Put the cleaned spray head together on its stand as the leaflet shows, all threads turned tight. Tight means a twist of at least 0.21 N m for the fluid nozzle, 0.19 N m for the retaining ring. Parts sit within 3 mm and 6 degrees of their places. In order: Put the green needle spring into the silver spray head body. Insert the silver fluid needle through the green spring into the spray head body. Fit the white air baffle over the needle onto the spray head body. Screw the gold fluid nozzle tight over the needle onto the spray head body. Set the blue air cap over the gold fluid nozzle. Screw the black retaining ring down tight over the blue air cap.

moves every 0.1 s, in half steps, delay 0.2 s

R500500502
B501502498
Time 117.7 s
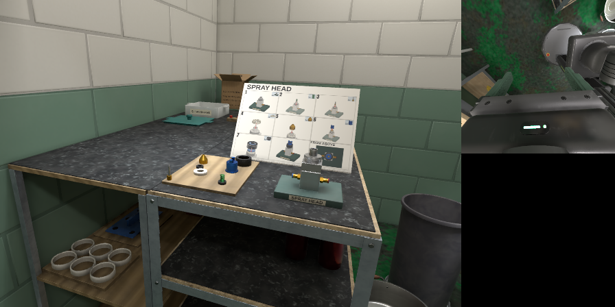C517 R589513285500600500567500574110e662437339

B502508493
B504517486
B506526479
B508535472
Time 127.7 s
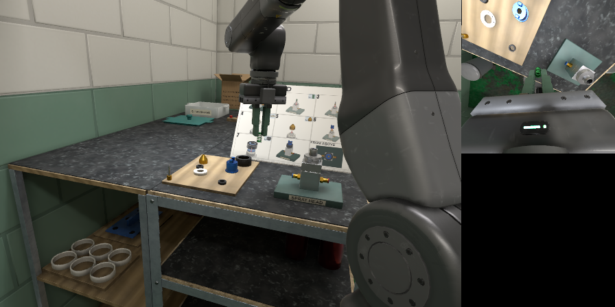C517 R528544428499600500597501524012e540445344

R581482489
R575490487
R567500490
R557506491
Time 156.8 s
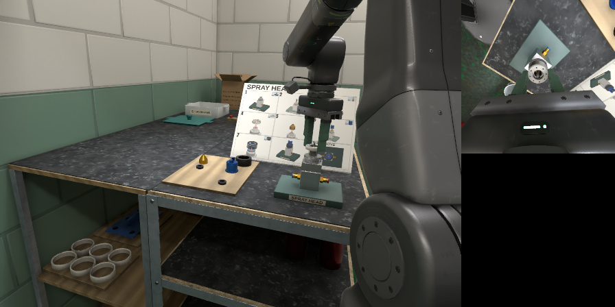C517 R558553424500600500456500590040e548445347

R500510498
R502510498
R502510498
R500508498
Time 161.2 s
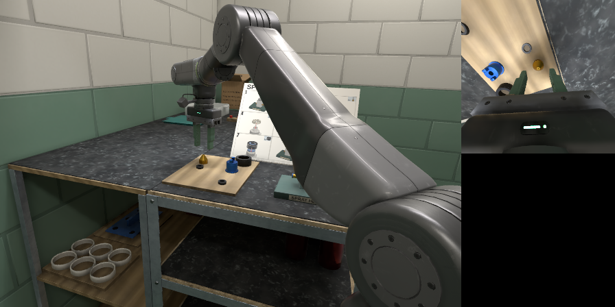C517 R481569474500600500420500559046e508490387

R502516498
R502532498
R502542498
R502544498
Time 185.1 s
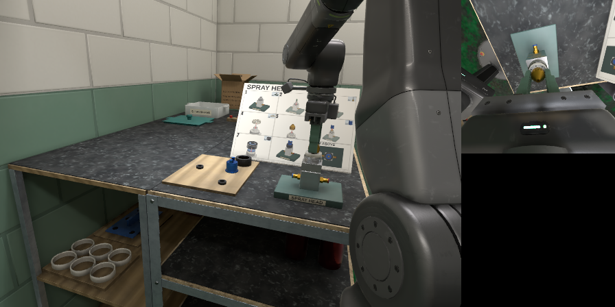C517 R558554424500600500569500573027e548445347

R500498498500622500500
R500498498500620500500
R500498498500620500500
R502498498500620500500
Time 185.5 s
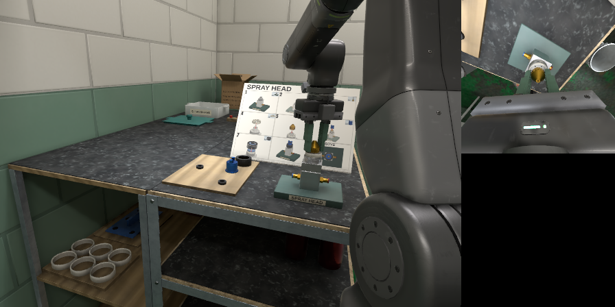C517 R558554424500600500600500503027e548445347

R502498498500620500500
R502498498500620500500
R502498498500620500500
R502498498500620500500
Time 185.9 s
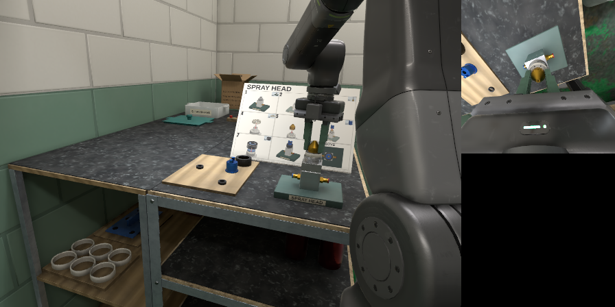C517 R558554424500600500565500424027e548445347

R502498498500620500500
R502498498500620500500
R502498498500620500500
R502498498500620500500
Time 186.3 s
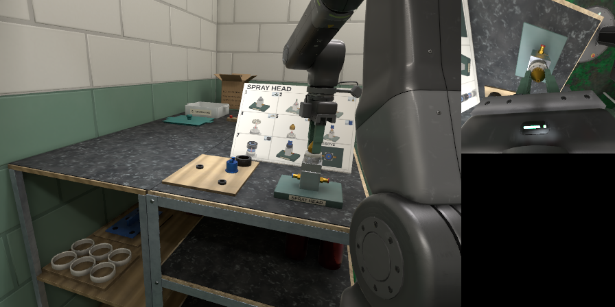C517 R558555424500600500472500404027e548445347

R502498498500620500500
R502498498500620500500
R502498498500592500500
R502498498500546500500
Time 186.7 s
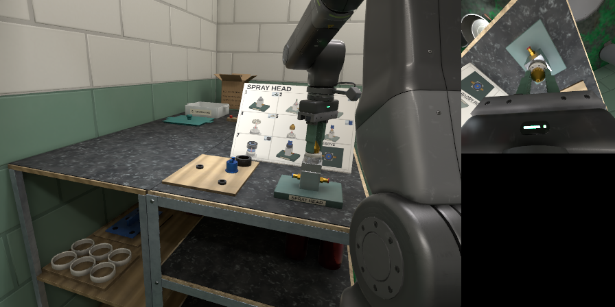C517 R558555424500600500413500451027e548445347

hold
hold
R502498498500500500511
hold
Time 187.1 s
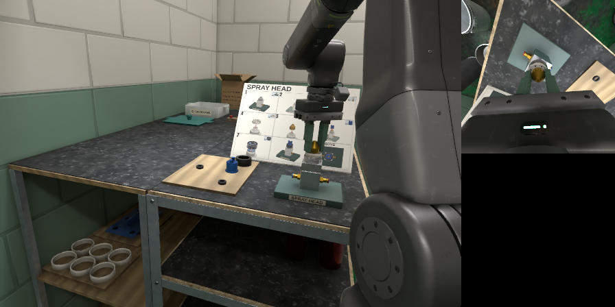C517 R558555424500600500404500471027e548445347

hold
R502498498500498500500
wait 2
R500500498500492500500
R500500498500452500500
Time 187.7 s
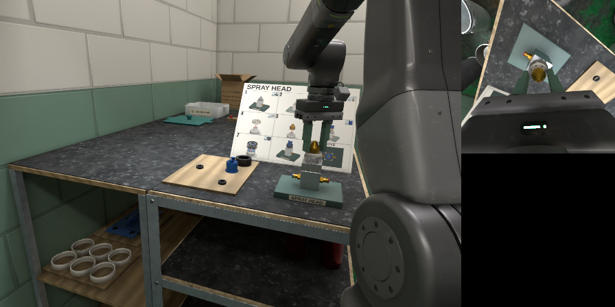C517 R558554424500600500405500470038e548445347

R500498498500408500500
R500498498500386500500
R500498498500382500500
R500498498500382500500
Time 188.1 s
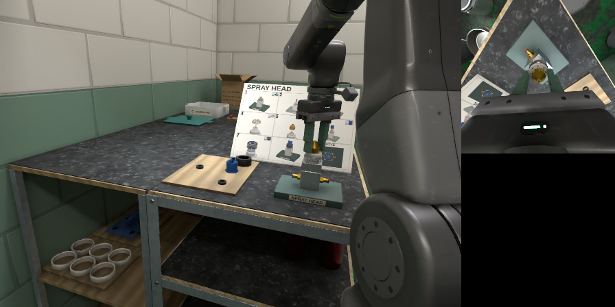C517 R558555424500600500427500431038e548445347

R500498498500382500500
R500500496500382500500
R500500496500382500500
R500498498500382500500
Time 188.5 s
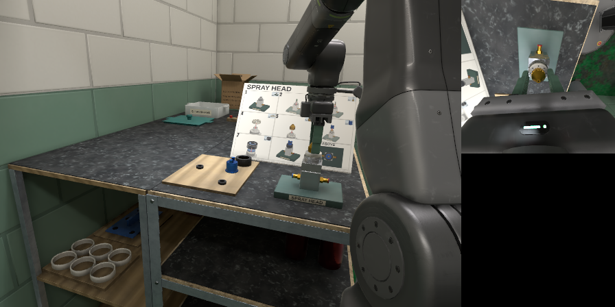C517 R558555424500600500506500400038e548445347

R500498498500382500500
R500498498500382500500
R500498498500390500462
R500498498500430500500
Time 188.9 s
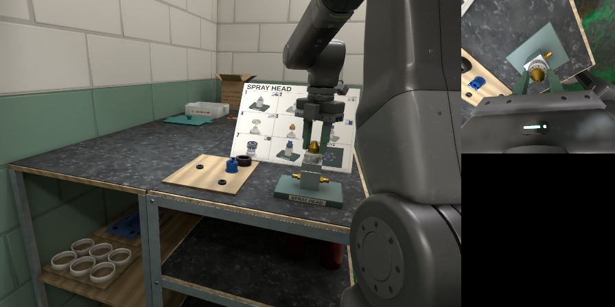C517 R558555424500600500587500450038e548445347

hold
hold
R500500498500508500500
R500500498500544500500
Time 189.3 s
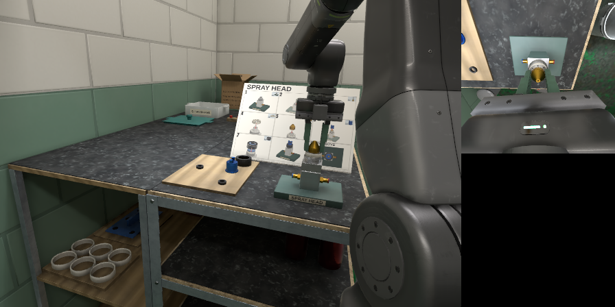C517 R558554424500600500598500479027e548445347

R500500498500582500500
R502500498500600500500
R502500498500604500500
R502500498500606500500
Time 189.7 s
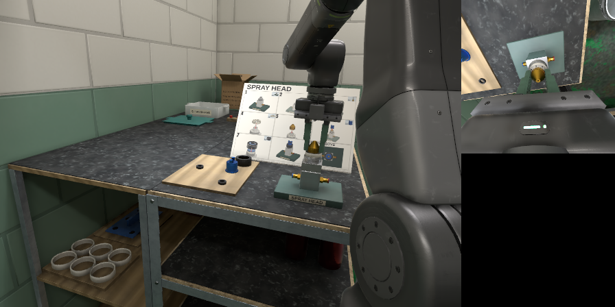C517 R558554424500600500581500442027e548445347

R502500498500602500500
R502500498500586500500
R502500498500570500500
R502500498500562500500
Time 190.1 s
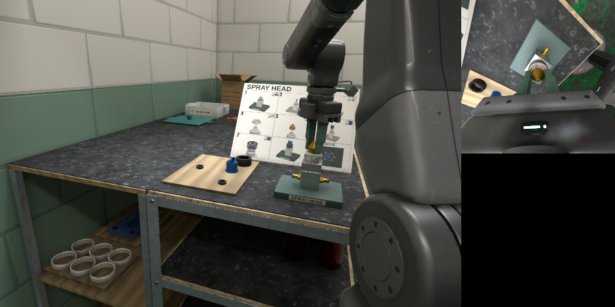C517 R558555424500600500520500402027e548445347

R502500498500560500500
R502500498500558500500
R502500498500554500500
R502500498500536500500
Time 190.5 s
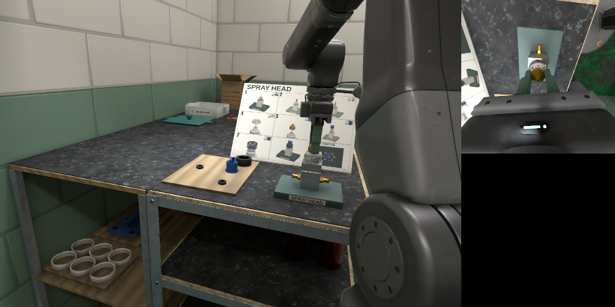C517 R558555424500600500474500403027e548445347

hold
hold
hold
R500500498500530500500
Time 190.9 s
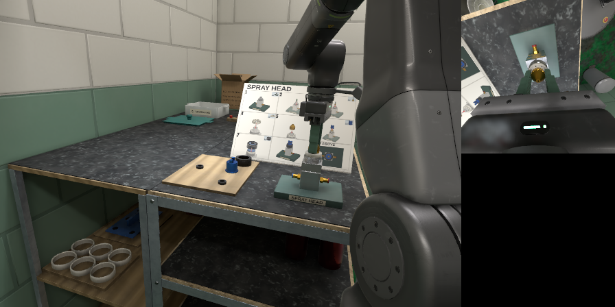C517 R558555424500600500455500411027e548445347

R500500498500560500500
R500500498502572500500
R500500498502566500500
R500500498500544500500
